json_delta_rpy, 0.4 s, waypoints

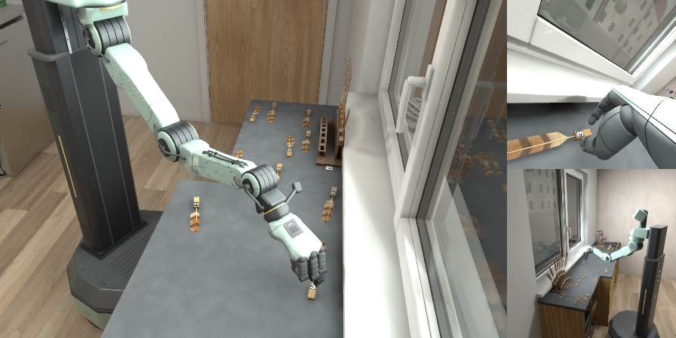R 912 -173 810, 23 -2 -97, 90 -37 22, 15, tips 19 32 148, 20 80 150, 8 53 90, -13 48 80. Base. Camera 1212 -868 1643, -46 68 -57, 83 56 1

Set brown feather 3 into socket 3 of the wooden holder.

{"arm": {"position": {"x": -2.0, "y": 7.3, "z": -7.1}, "rotation": {"roll": -18.9, "pitch": 13.0, "yaw": 22.4}, "thumb": {"thumb_x": 0.2, "thumb_y": 0.2, "thumb_z": 0.0}, "index": {"index_x": -0.2, "index_y": -0.2, "index_z": -0.2}, "middle": {"middle_x": -0.1, "middle_y": -1.0, "middle_z": -0.9}, "ring": {"ring_x": 0.0, "ring_y": 0.0, "ring_z": 0.1}}}
